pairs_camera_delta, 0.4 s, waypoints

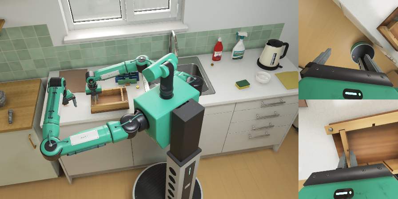R -396 0 1962, 2 72 69, 99 -13 10, 11. L -503 61 1604, 2 72 70, 78 -45 44, 110. Base. Camera 1408, -2 -72 -70

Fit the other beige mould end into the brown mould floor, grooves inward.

R: position x=+0 y=+1 z=+1 rotation rx=+0.1 ry=+0.1 rz=-0.1 grip=+17 | L: position x=+0 y=+0 z=+0 rotation rx=-0.1 ry=+0.0 rz=+0.0 | base forward=+0 left=+0 turn_left=+0.0
